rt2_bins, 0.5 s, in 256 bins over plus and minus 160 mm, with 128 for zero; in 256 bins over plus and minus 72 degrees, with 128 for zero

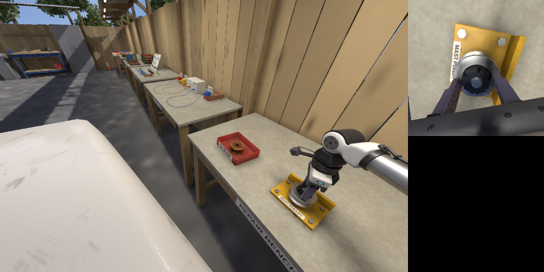R 697 -9 86, 0 0 -100, 99 15 0, 56. Base. Camera 233 61 537, 58 56 -59, 69 -72 0

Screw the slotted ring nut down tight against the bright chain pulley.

0 128 128 128 129 128 232 125 128 128 128
